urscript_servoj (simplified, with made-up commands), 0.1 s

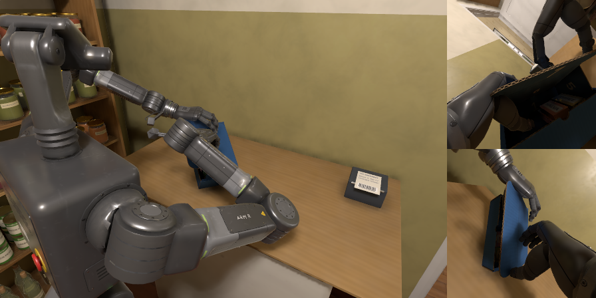R joints 69 15 -60 130 27 -103 58, 411 34 1033, 32 11 -94, 86 39 34, 57, tips 11 3 124, 19 78 125, 4 73 124, -13 75 121, -28 77 109. L joints 139 46 -150 112 61 16 34, 510 117 1048, 41 -39 -82, -32 78 -53, 73, tips 13 -1 124, 21 -90 126, 4 -90 125, -13 -90 121, -27 -89 109. Torso joints 268. Base. Camera -101 -500 1469, 66 57 -49, 66 -75 1
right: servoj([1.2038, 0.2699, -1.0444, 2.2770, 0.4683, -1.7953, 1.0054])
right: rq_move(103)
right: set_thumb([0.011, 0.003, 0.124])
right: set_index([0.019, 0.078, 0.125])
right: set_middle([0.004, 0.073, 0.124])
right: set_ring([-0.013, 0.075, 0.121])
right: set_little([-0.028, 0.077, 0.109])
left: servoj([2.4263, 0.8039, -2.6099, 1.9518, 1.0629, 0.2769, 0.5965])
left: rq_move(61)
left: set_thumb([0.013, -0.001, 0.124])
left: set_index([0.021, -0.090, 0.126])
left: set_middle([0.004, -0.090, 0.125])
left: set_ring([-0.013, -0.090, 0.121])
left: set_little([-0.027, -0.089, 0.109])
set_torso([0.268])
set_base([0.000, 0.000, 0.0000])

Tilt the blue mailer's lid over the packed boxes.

right: servoj([1.2042, 0.2896, -1.0128, 2.2656, 0.5195, -1.7758, 0.9777])
right: rq_move(248)
right: set_thumb([0.018, 0.049, 0.115])
right: set_index([0.021, 0.064, 0.123])
right: set_middle([0.004, 0.068, 0.123])
left: servoj([1.9733, 1.0879, -2.1059, 2.0394, 1.1570, -0.0614, 0.2708])
left: rq_move(68)
left: set_thumb([0.016, -0.004, 0.124])
left: set_index([0.021, -0.090, 0.125])
left: set_little([-0.028, -0.092, 0.108])
set_base([0.000, 0.000, 0.0001])
